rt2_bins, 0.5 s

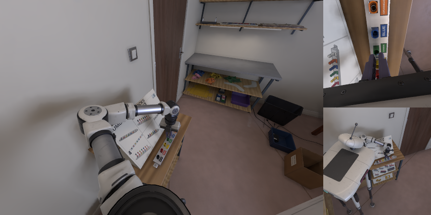R 640 -169 65, -12 8 -99, -54 -84 0, 8. Base. Camera 251 -21 681, 72 -19 -66, -25 -97 0

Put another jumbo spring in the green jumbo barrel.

0 129 128 124 128 128 128 254 128 128 128
